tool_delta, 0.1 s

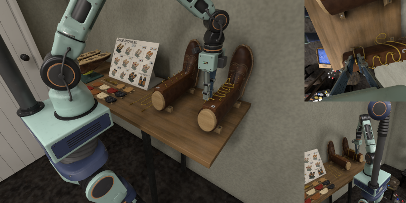R 202 375 610, 1 100 0, 66 -1 75, 16. Base. Camera 534, -4 54 84, 100 8 0

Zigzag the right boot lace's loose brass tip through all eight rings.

R500500502500500500484 B500500500
